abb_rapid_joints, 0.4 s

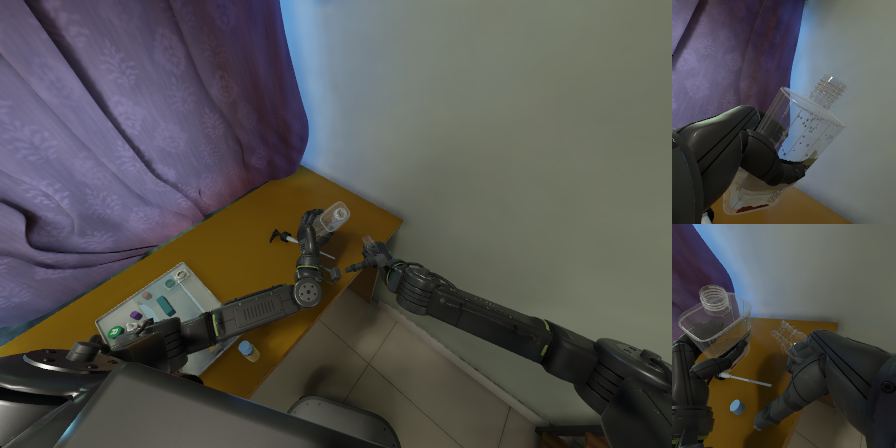R joints 47 34 -83 111 2 -44 132, 479 55 878, 10 83 -55, 98 -18 -9, 29, tips 13 -12 103, 17 31 56, 5 30 55, -9 27 50, -20 33 46. L joints 15 33 -54 101 101 65 -27, 545 156 910, 94 -27 -19, -32 -66 -68, 43, tips 15 -13 104, 17 -69 105, 3 -68 105, -11 -67 102, -22 -68 92. Torso joints 730. Base. Head 14 49. Camera 129 19 1397, 64 16 -75, 25 -97 0
T_ROB_R: MoveAbsJ [47.4,33.6,-82.6,111.4,2.5,-43.8,132.5], vmax, fine, tool0;
T_ROB_R: g_MoveTo 29.3;
T_ROB_R: Set_thumb [12.8,-11.8,102.7];
T_ROB_R: Set_index [16.7,30.6,56.0];
T_ROB_R: Set_middle [4.8,29.5,55.0];
T_ROB_R: Set_ring [-9.2,26.9,49.9];
T_ROB_R: Set_little [-19.8,32.9,46.0];
T_ROB_L: MoveAbsJ [14.6,33.4,-54.4,100.6,101.0,65.3,-26.8], vmax, fine, tool0;
T_ROB_L: g_MoveTo 42.9;
T_ROB_L: Set_thumb [14.7,-12.7,104.5];
T_ROB_L: Set_index [17.1,-68.7,105.4];
T_ROB_L: Set_middle [3.4,-67.9,104.9];
T_ROB_L: Set_ring [-10.8,-67.3,102.0];
T_ROB_L: Set_little [-22.4,-67.7,91.8];
Set_torso [729.8];
Set_base [0.0,0.0,0.0];
Set_head [14.4,48.6];

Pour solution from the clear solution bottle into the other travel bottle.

T_ROB_R: MoveAbsJ [41.6,31.8,-79.2,109.3,-6.8,-39.9,136.8], vmax, fine, tool0;
T_ROB_R: g_MoveTo 34.0;
T_ROB_R: Set_thumb [12.7,-11.9,103.0];
T_ROB_R: Set_index [16.8,35.0,50.6];
T_ROB_R: Set_middle [4.4,35.2,51.3];
T_ROB_R: Set_ring [-10.2,31.0,43.2];
T_ROB_R: Set_little [-16.1,33.4,45.8];
T_ROB_L: MoveAbsJ [11.0,52.8,-49.0,106.9,113.3,49.8,-8.1], vmax, fine, tool0;
T_ROB_L: g_MoveTo 28.3;
T_ROB_L: Set_thumb [14.3,-39.5,97.4];
T_ROB_L: Set_index [17.1,-55.9,104.0];
T_ROB_L: Set_middle [4.0,-58.7,102.9];
T_ROB_L: Set_ring [-10.5,-64.6,102.4];
T_ROB_L: Set_little [-22.2,-67.9,91.8];
Set_base [0.0,-0.1,0.0];
Set_head [14.2,48.6];
